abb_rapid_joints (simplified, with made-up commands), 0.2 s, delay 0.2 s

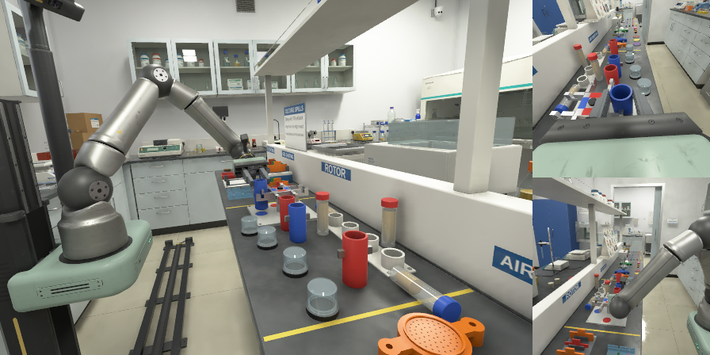R joints -50 36 -26 108 -51 79 138, 495 40 113, 11 -94 -32, -99 -12 -1, 42. Torso joints 446. Camera 342 -735 283, 22 96 -20, 97 -23 -5
MoveAbsJ [-50.2,36.2,-25.7,107.6,-51.2,78.9,138.3], v10, fine, tool0;
g_MoveTo 41.5;
Set_torso [446.3];

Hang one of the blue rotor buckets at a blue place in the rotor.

MoveAbsJ [-50.0,37.4,-25.5,107.7,-50.9,78.0,139.3], v30, fine, tool0;
g_MoveTo 39.1;
